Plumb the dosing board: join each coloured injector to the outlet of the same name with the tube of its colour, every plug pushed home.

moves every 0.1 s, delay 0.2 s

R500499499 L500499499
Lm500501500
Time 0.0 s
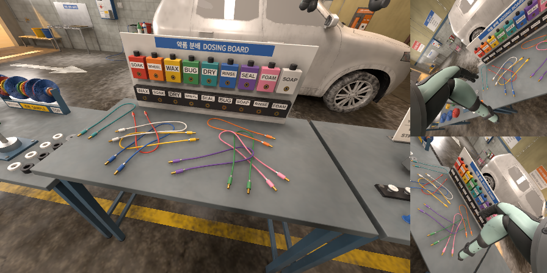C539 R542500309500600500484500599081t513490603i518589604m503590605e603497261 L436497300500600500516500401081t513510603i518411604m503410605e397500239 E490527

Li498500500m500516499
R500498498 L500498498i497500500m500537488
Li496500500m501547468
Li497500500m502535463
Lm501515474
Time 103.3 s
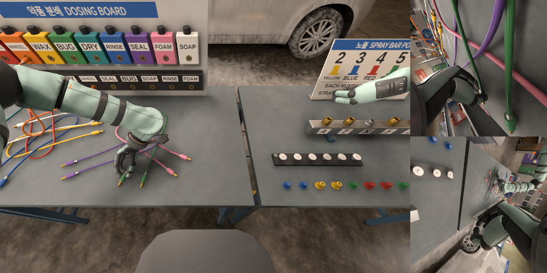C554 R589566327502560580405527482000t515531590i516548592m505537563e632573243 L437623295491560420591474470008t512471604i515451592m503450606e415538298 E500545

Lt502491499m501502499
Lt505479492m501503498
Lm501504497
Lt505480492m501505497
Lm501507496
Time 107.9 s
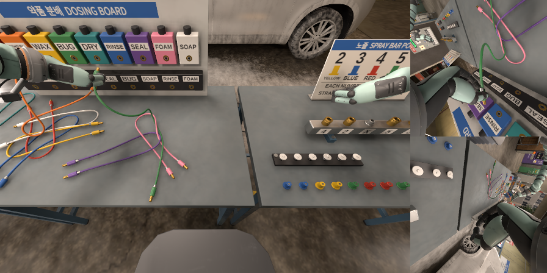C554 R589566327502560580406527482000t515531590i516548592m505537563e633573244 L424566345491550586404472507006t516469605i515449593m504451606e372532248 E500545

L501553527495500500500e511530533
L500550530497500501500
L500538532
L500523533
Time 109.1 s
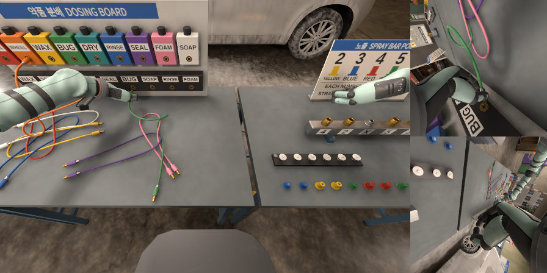C554 R589567327502560580406527482000t515531590i516548592m505537563e632573243 L424607375492560580404473511006t516469605i515449593m504451606e385557276 E500545

hold
L501497499
hold
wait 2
L498497503499505500500
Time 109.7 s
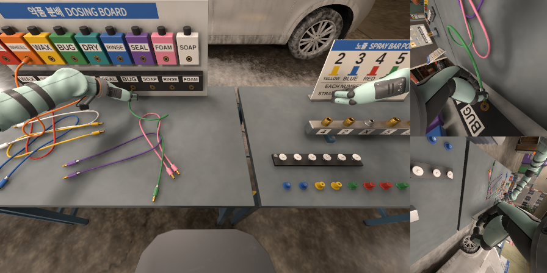C554 R589567327502560580406527482000t515531590i516548592m505537563e632573243 L425606375492560580404473511006t516469605i515449593m504451606e385557276 E500545

L496496506499509499500
L498497506500506499500
L499498504
L500498503
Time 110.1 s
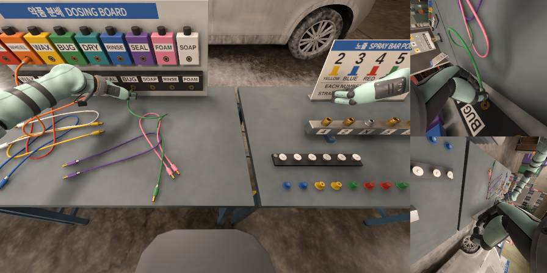C554 R589567327502560580406527482000t515531590i516548592m505537563e632573243 L424606377499561579405474519006t516469605i515449593m504451606e387559278 E500545

L500498503
L500498503
L500498503
hold
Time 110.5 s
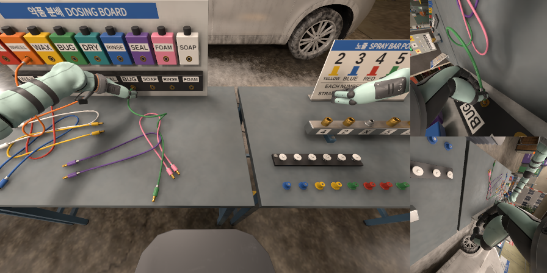C554 R589567327502560580406527482000t515531590i516548592m505537563e632573243 L424606379499560580405474519006t516469605i515449593m504451606e389560280 E500545

hold
hold
L499499502
L499500505
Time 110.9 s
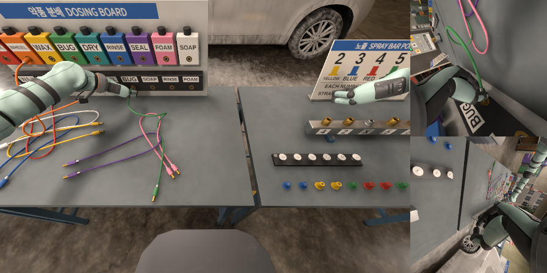C554 R589567327502560580406527482000t515531590i516548592m505537563e632573244 L424606380499560580405474519006t516469605i515450592m504451606e389560281 E500545

L499500506t499482493m499500500
L499500507t497482493m498500500
L498500507t495482493
L497499507t494483493m499502499
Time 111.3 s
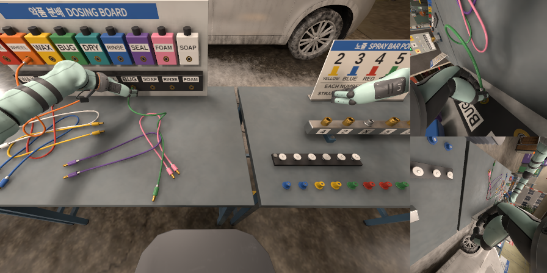C554 R589567327502560580406527482000t515531590i516548592m505537563e632573244 L424606382499560580405474519006t517468605i515449592m503450606e391561282 E500545

L498500508t493484493m501504498
L498501510t492484493m502506497
L498501512
L497501513t498485494m501503500
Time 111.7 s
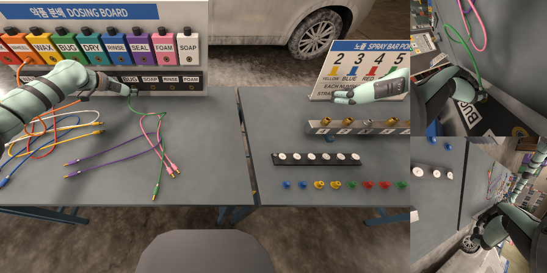C553 R589567327502560580406527482000t515531590i516548592m505537563e632574245 L423606384500561580405474520006t515467604i515447591m502449605e392562285 E500545

Lt498485494m502505500
Lt497485494m502507499
L497503508t495485494m502509497
Lt493485493i500505500m501511495
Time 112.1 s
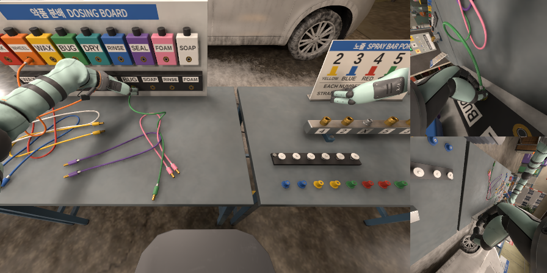C553 R589567328502560580405527482000t515531590i516548592m505537563e632574246 L423606385500560580406474520007t516466604i515445592m504448607e394563286 E500545

Lt492485493m500513493
L497502504
L498501500e496496499
L498501498
L499500495t498485494m500502499
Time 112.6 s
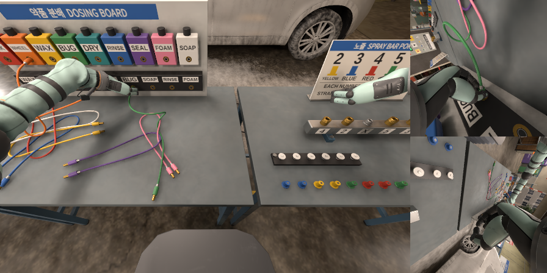C553 R589567327502560580405527482000t515531590i516548592m505537563e632574245 L423606385500560580405474519007t516466604i515446591m504449606e394562286 E500545

Lm500504498
Lm501506497
L499499497t498485494m501508496
Li501505500m502510495
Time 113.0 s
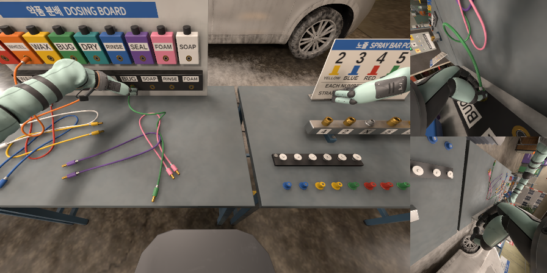C554 R589566327502560580406527482000t515531590i516548592m505537563e632573243 L423606382499560580405474519007t515466604i514446593m503448606e392560282 E500545

Lt497503500i500501500m502512494
Lt498521500i500499500m501514493
Lt500522499m500515492
Lt502521498i499499500m500514492
L496499498500500500500t501512499m501512493
